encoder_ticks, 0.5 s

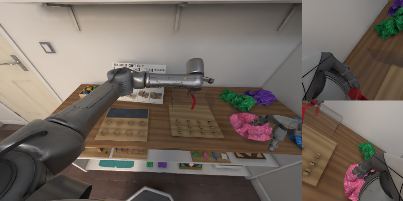R joints 52 108 -59 125 -106 45 -134, 478 -402 958, 0 0 -100, 100 0 0, 104, tips 9 -10 133, 25 112 135, 6 113 135, -11 113 131. L joints 83 21 -72 86 50 -73 68, 719 -122 966, 1 -1 -100, -95 30 -1, 17, tips 16 -33 134, 26 -66 135, 6 -67 135, -11 -44 63. Torso joints 669. Base. Head 14 42. Camera 137 16 1374, 72 18 -67, 24 -97 0
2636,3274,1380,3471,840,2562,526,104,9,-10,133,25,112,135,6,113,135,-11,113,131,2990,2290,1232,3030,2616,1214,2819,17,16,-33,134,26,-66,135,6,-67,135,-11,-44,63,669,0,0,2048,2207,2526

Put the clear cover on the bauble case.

2635,3274,1379,3471,839,2560,525,104,9,-10,133,25,112,135,7,113,135,-11,113,131,2945,2487,1284,3257,2671,1199,2758,2,17,-54,127,24,-55,131,6,-57,131,-11,-46,61,669,0,0,2048,2207,2526
